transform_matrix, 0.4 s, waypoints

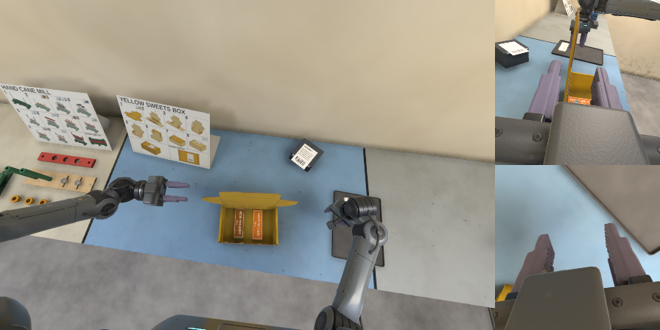R 354 -345 97, 0 1 -100, -65 -76 0, 58. L 348 234 289, 6 -100 0, -100 -6 0, 36. Base. Camera 216 6 944, 36 4 -93, 10 -99 0
right matrix: 0.763 -0.646 -0.004 0.354 -0.646 -0.763 0.005 -0.345 -0.006 -0.001 -1.000 0.097; gripper: 0.058
left matrix: -0.001 -0.998 0.060 0.348 0.000 -0.060 -0.998 0.234 1.000 -0.001 0.000 0.289; gripper: 0.036
base: 0.000 0.000 0.000

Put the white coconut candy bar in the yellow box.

right matrix: 0.387 -0.922 -0.003 0.395 -0.922 -0.387 0.004 -0.419 -0.004 0.001 -1.000 0.082
left matrix: -0.001 -0.998 0.060 0.349 0.000 -0.060 -0.998 0.234 1.000 -0.001 0.000 0.289
